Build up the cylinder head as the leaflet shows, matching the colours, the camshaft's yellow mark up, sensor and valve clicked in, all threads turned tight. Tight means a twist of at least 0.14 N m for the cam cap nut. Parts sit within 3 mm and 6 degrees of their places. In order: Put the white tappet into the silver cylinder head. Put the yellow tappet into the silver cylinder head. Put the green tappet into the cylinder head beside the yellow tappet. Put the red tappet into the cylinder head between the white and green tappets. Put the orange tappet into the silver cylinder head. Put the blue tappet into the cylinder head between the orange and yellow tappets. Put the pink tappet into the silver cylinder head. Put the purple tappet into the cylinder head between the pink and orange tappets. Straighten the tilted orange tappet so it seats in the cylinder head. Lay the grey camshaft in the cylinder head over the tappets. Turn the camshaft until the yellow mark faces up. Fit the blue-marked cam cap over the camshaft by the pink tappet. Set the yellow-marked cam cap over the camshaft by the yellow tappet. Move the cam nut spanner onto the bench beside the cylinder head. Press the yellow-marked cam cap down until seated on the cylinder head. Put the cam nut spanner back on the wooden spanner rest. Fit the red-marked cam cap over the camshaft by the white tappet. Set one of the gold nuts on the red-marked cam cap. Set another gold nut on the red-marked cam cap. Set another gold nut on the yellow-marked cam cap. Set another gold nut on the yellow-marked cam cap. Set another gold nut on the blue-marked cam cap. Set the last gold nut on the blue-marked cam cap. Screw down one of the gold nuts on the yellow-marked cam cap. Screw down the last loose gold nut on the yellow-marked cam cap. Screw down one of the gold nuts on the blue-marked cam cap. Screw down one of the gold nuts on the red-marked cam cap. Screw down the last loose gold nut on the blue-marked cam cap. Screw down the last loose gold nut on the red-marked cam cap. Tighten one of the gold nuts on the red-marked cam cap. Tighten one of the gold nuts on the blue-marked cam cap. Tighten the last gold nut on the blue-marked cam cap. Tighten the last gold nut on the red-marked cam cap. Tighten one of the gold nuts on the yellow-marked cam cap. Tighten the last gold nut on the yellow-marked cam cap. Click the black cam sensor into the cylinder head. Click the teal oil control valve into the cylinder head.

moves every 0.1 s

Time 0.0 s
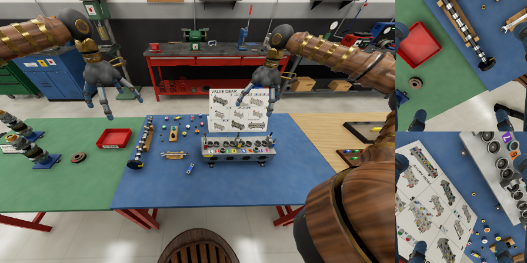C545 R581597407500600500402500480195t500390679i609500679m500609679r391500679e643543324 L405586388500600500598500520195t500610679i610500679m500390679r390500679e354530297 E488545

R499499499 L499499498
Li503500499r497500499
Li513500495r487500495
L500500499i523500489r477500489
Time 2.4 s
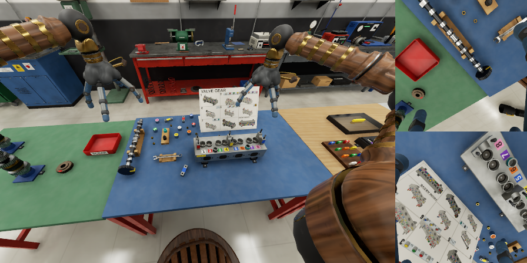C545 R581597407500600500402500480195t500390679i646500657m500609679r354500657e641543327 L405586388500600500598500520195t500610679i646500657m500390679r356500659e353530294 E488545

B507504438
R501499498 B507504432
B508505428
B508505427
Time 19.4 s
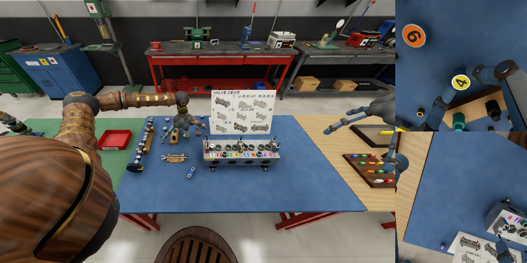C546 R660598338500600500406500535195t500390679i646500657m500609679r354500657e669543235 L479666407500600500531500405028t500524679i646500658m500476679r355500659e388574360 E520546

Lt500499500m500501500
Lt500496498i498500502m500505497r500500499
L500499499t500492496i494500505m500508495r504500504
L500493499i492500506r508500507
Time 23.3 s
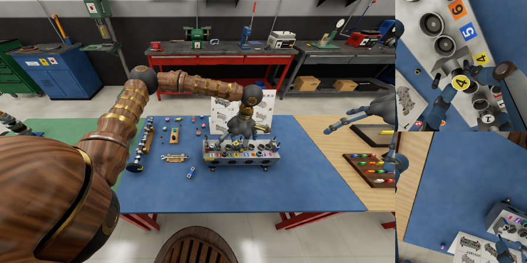C546 R660597338500600500406500535195t500390679i646500657m500609679r354500657e668543235 L551637365500600500529500404025t500523679i616500677m500478678r384500676e448557377 E520546

L499508499
L499508499500500499500
L498508500
L498504500
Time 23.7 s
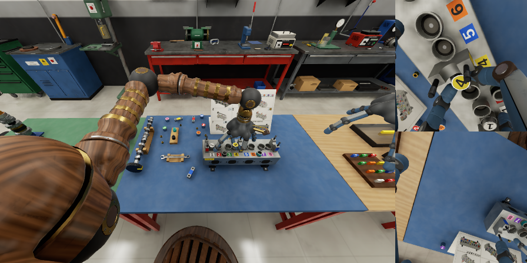C546 R660597338500600500406500535195t500390679i646500657m500609679r354500657e668543235 L551641365500600500529499404025t500523679i616500677m501478678r384500676e447559377 E520546

hold
hold
Lt500495498m500506498r501500501
L498498500t500498499m500502499r501500500
L498497500t500501500m500499500r500500499
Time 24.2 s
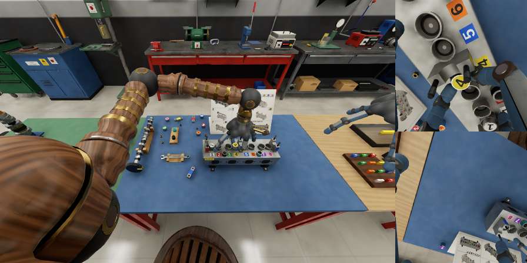C546 R660597338500600500406500535195t500390679i646500657m500609679r354500657e668543235 L551641365500600500529500404026t500523679i616500677m501477679r384500677e447559377 E520546

L499495499t500501500r499500500
L499490499t500502500m500498500r499500500
L498483500t500502500m500498500
L496474502t500506500i510500495m500494500r491500495
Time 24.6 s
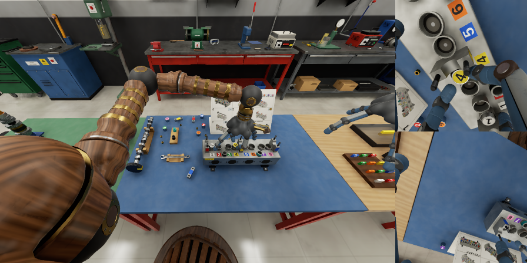C546 R660597338500600500406500535195t500390679i646500657m500609679r354500657e668543235 L551637365500600500529500404030t500525679i616500677m501475679r383500676e447557377 E520546

L491469504t500506500i517500491m499494500r483500491e494482498
L475473513500503500500i520500488r483500490e477485498
L459480523500507500500i516500489r485500490e461493497
L449489529500511500500i514500489r487500490e452499495
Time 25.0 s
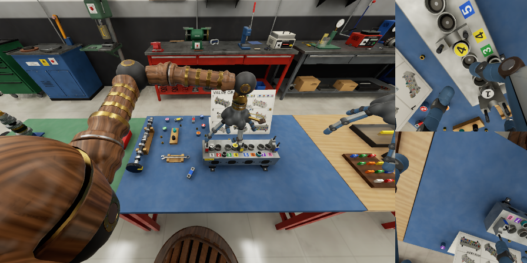C546 R660598338500600500406500535195t500390679i646500657m500609679r354500657e668544235 L541626371501600500524500403041t500531679i635500666m500470679r366500666e436552376 E520546

L444496530500515500500i510500492m500499500e450502492
L444500529500518501500r494500495e450504490
L444503528500521501500r496500497e455509489
L445505527500523501500i501500499e455510487
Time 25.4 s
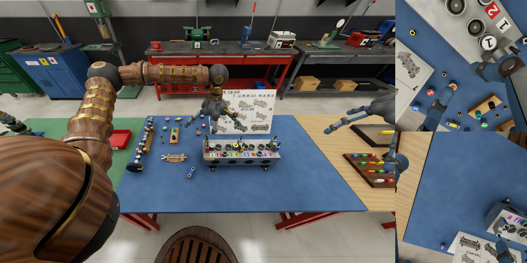C546 R660597338500600500406500535195t500390679i646500657m500609679r354500657e669543235 L518625385501600500497500400042t500531679i645500658m500469679r356500659e413553371 E520546

L444508527500524501500i501500499e457509485
L444509527500524501500e460511484
L444510527500525500500e463512483
L444512526501525500500e466510482
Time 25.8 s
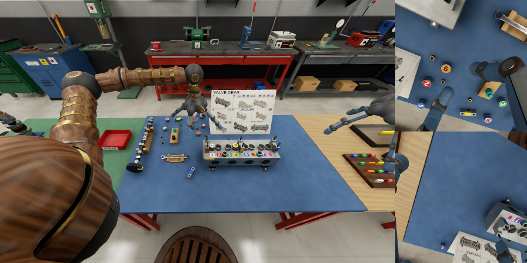C546 R660597338500600500406500535195t500390679i646500657m500609679r354500657e669544235 L494630397501600499461500408042t500531679i646500658m500469679r354500658e394558364 E520546

L444513526501525501500e469509482
L446513526501525501500e473510483
L446515526500524501500e476512484
L446517526500522501500e479512485
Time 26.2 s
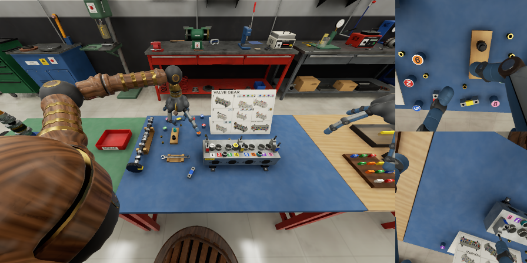C546 R660597338500600500406500535195t500390679i646500657m500609679r354500657e669544235 L470636409500600499429500429042t500531679i646500657m500469679r354500658e380563355 E520546

L447518526501520500500e482511486
L451519525501518500500e485511488
L455520523501515501500e491512492
L464521518501510501500e494510495
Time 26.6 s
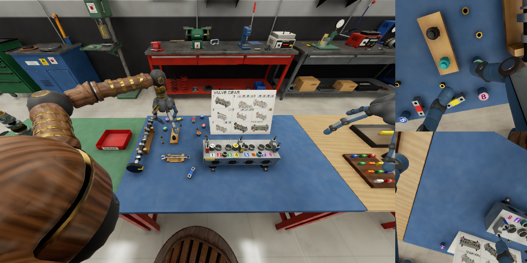C546 R660597338500600500406500535195t500390679i646500657m500609679r354500657e669544235 L449645420501600499413500451042t500531679i646500657m500469679r354500658e372568349 E520546

Re499500504 L474520513501506501500
L485517508501503501500
L495512503
L499509499
